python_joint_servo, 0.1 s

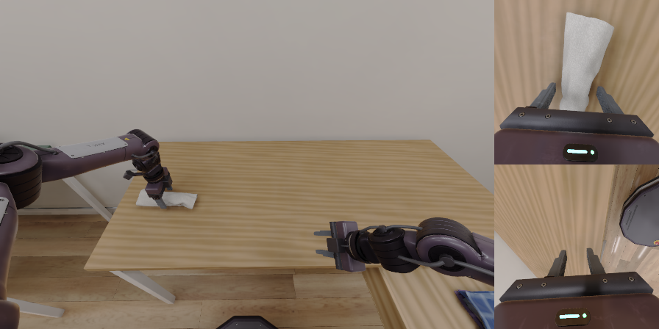R joints 84 94 -112 141 -37 -19 27, 357 -216 930, 40 34 -85, -91 0 -42, 38. L joints 91 36 -124 63 -60 15 32, 577 329 850, 0 0 -100, 100 2 0, 80. Torso joints 767. Base. Head 0 45. Camera 137 -1 1481, 70 0 -71, 0 -100 0
right.servo_j([1.465, 1.638, -1.951, 2.454, -0.652, -0.335, 0.471])
right.gripper.move(0.038)
left.servo_j([1.596, 0.637, -2.159, 1.101, -1.054, 0.270, 0.550])
left.gripper.move(0.080)
torso.move(0.767)
base.move(0.000, 0.000, 0.000)
head.move(-0.002, 0.786)

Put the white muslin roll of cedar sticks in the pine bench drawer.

left.servo_j([1.571, 0.624, -2.158, 1.077, -1.037, 0.268, 0.546])
head.move(-0.001, 0.786)
